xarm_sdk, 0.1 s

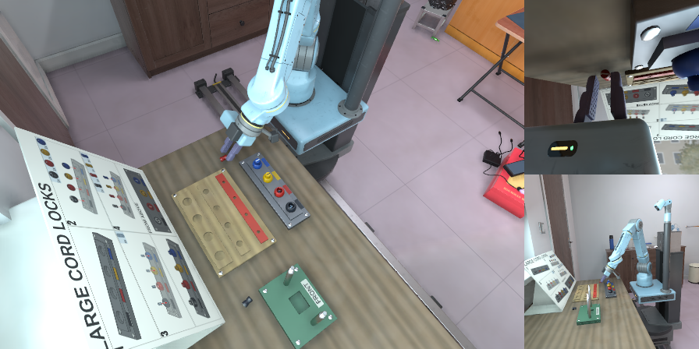R 463 236 21, 58 -1 -82, 2 100 0, 19. Base. Camera 682 671 695, -32 -43 -85, -83 55 4
arm.set_servo_cartesian([463.1, 235.8, 21.1, 179.8, 35.2, 178.7])
arm.set_gripper_position(223)
base.move(0.0, 0.0, 0.0)

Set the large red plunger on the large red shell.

arm.set_servo_cartesian([463.8, 234.6, 16.1, 179.9, 35.2, 178.7])
